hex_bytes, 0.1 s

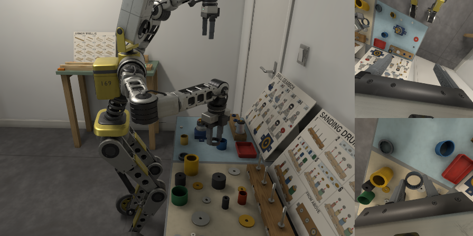R 146 507 874, 0 100 0, 77 0 64, 45. L 139 161 1230, 0 100 0, -15 0 99, 110. Base. Camera 613, 0 43 90, 100 0 0

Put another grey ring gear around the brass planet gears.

8888657DA7FD7F6732ADD800800800800800800000800800800
